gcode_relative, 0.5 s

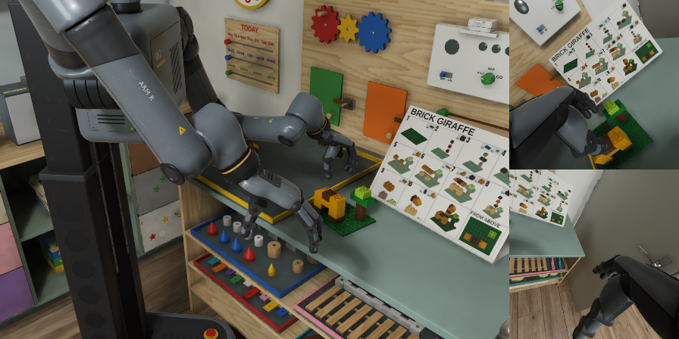R 395 -316 986, 0 0 -100, 100 0 0, 96, tips 17 -13 122, 29 106 123, 6 107 125, -18 107 121. L 526 162 862, 3 -1 -100, -79 -61 -2, 50, tips 17 -13 123, 27 -80 124, 6 -80 124, -13 -41 66. Base. Camera 438 -987 1464, -11 88 -47, 99 12 -1

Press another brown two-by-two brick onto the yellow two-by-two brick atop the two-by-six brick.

T2 G91 G1 X-24.8 Y54.7 Z35.1 A0.8 B0.7 C-30.0 S50.2
